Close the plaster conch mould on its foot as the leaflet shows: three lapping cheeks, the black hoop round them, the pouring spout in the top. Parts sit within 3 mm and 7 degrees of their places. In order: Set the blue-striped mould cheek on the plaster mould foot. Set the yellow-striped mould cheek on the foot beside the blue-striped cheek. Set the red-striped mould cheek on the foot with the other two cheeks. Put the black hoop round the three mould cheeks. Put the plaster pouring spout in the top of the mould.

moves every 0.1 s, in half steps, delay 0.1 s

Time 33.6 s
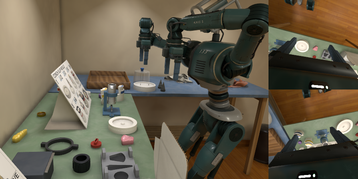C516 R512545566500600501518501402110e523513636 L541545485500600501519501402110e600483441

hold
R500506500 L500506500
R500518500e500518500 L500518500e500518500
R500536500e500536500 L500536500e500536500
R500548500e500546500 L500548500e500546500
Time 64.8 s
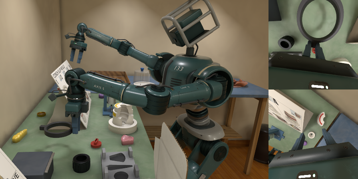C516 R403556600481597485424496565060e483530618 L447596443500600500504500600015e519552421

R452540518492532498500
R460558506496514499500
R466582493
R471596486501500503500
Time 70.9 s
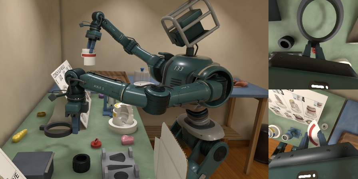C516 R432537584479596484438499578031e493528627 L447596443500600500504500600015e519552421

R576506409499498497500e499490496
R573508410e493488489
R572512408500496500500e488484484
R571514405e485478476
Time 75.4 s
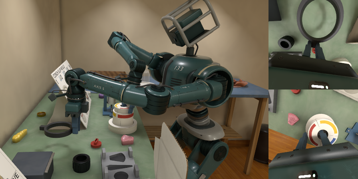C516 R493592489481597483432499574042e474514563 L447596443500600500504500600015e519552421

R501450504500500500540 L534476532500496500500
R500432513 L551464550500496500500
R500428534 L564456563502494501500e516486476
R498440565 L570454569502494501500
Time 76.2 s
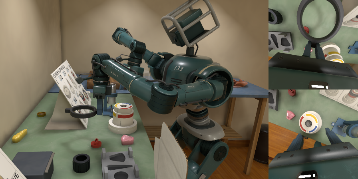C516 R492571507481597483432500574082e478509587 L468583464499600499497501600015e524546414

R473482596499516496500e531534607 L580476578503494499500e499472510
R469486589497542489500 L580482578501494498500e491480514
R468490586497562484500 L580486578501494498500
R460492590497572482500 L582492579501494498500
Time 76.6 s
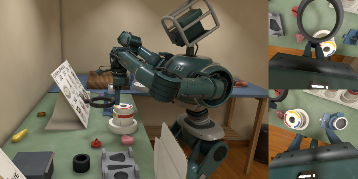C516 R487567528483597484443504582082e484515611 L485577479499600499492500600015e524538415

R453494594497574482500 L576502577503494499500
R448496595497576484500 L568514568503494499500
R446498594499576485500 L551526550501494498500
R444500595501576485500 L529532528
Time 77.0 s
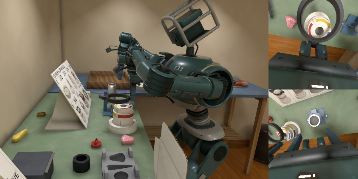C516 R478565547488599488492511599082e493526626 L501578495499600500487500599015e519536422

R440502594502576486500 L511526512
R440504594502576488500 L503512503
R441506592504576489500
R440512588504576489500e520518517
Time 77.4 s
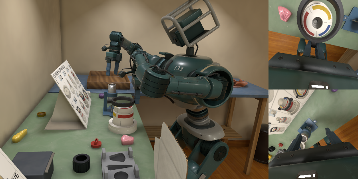C516 R466565567493600493546509588082e500535635 L505583498500600500486500599015e517538424

R438518581505576491500 Le503490499
R438524574507574492500
R440532567506560494500
R440540561503538497500
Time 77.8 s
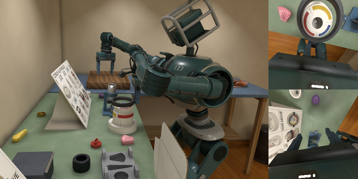C516 R454569584499600498586502552082e502538637 L505583498499600500486500599015e518537424

R435548557503520499500
R429560557502508501500
R425570551
R427578544
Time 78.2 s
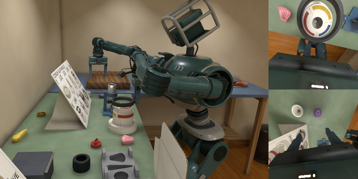C516 R441579597501600500594499535082e501540637 L505583498499600500486500599015e518537424

R429580536
R433578531
R444566524e470496476
R459548516e477496480
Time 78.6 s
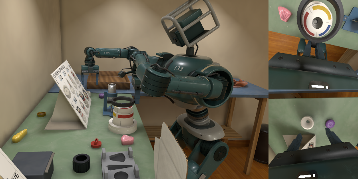C516 R426595605501600500594499535082e495541633 L505583498499600500486500599015e518537424

R476526509e485496487
R491512503
hold
hold
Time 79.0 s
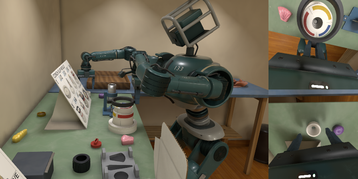C516 R421602608500600500594500535082e492540630 L505583498500600500486500599015e518537424

hold
L504508499
L508516496
L505520497
L503520499
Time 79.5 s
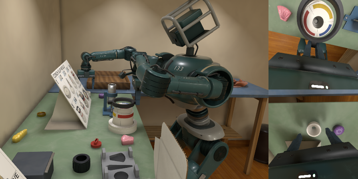C516 R421602608500600501594500535082e492540630 L506584498500600500486500599015e518538423

L502522501
L500524500
L500524500
L500520500
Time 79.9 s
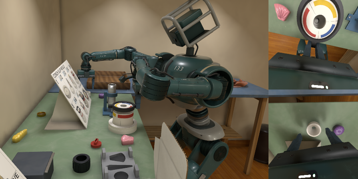C516 R421602608500600501594500535082e492540630 L506589498499600500486500599015e518541423

L500512500
hold
hold
L500504500503502499519
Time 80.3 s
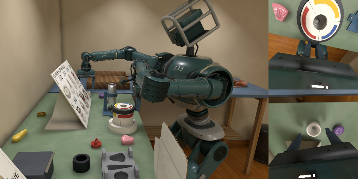C516 R421602608500600501594500535082e492540630 L506592498499600499486501599015e517542423

hold
L500502500501500498500
hold
R500502500 L500496500
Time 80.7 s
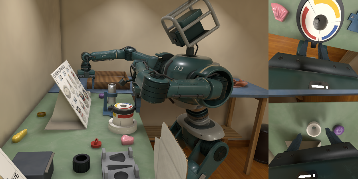C516 R421602608500600501594500535082e492540630 L506592498500600500486500599034e518543423

R502514501 L500482500
R502528501498500499500 L501462498500500500540
R502538501 L502442492500500500540
R502542501 L509434480500500500540
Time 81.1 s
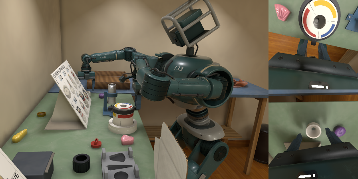C516 R421606608500600500594500535082e492541630 L506587498500600500486500599043e518541423

R503538499 L521446454500500500540
R500530500499500502460 L534464427500500500540
R500516500499500502460 L543478407500500500540
R500504500500500500460 L547486402500500500536e586504416
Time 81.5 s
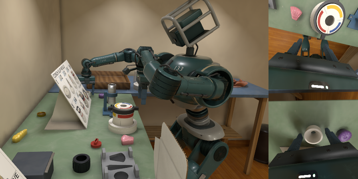C516 R421613608500600499594500535074e491543630 L511576486499600500486500599079e524536415

R500500500500500500460 L545488405
R500500500500500500460 L541488412e598498433
R500500500500500500490 L532492433e585488452
R500500500500500500490 L521494456e557490472
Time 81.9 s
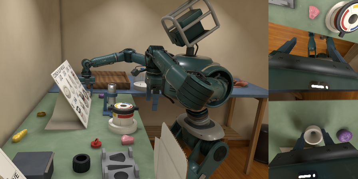C516 R421613608500600499594500535054e491543630 L520573467499600501486499599110e544537398

R500500500500500500490 L509498480
hold
hold
R500496500 L500500500
R500480500
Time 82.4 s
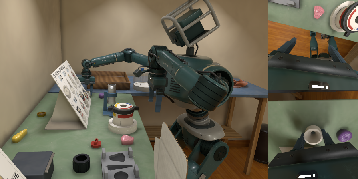C516 R421613608500600500594500535054e491543630 L522573463500600500486500599110e551536395

R500460500
R500436500
R500420500
R502430501
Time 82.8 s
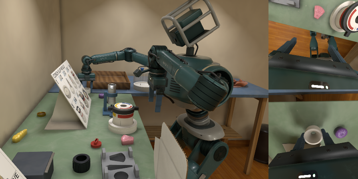C516 R421605608500600499594501535054e492541630 L522573463500600500486500599110e551536395

R502452501
R500478500
R498490499
R500498500
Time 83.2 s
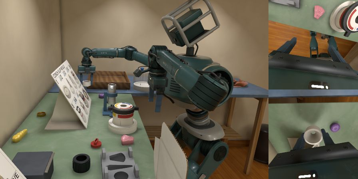C516 R421595608500600499594500535054e493539631 L522573463500600500486500599110e551536395

hold
R503500499
R511492491
R524480478
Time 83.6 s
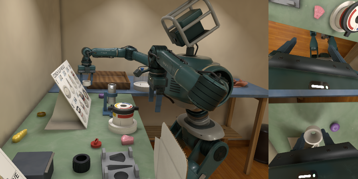C516 R422594607500600499594500535054e493539631 L522573463500600500486500599110e551536395

R540462460
R555450448
R565444441
R569440436501500498500e513484506
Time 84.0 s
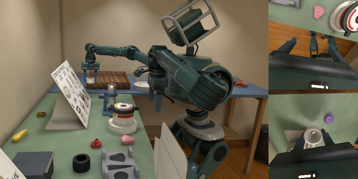C516 R431586598499600500594501535054e496539633 L522573463500600500486500599110e551536395

R570440434
R570438434
R572440435
R570440434
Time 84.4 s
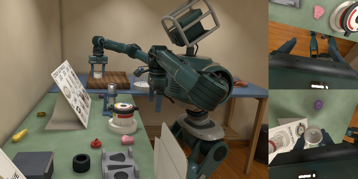C516 R445573584499600500594501535054e499536634 L522573463500600500486500599110e551536395

R571442431
R570442428
R570448428e487454475
R566454427501496498500
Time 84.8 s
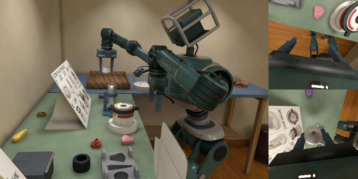C516 R460561570499600500594501535054e497531632 L522573463500600500486500599110e551536395

R560464431501476498500
R553472435501452498500
R550478436498436499500
R548482436498430499500
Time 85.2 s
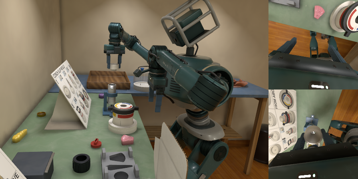C516 R472553556500600501583500555054e493521625 L522573463500600500486500599110e551536395

R544490436501426498500e481466456
R540496435501426498500
R537502436500426500500
R533506437500426500500
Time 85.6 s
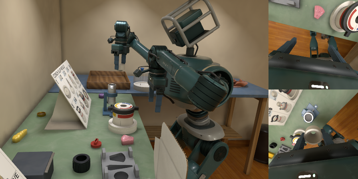C516 R481551542500600501543500590054e489514615 L522573463500600500486500599110e551536395

R527512435500428500500
R524518434499432497500
R518524437499448497500e475490441
R514528437498468499500
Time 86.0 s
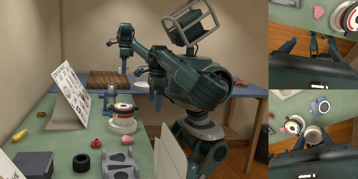C516 R487555528500600501492499600054e482512603 L522573463500600500486500599110e551536395

R513538427499484502500
R511550413
R505560407500500500500
R500564410
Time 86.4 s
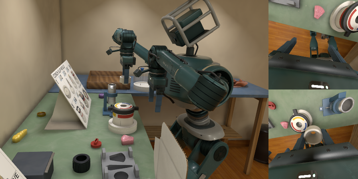C516 R489564512500600501482499598054e477510587 L522573463500600500486500599110e551536395

R497566425
R496566442
R497556465498502499500
R499542485
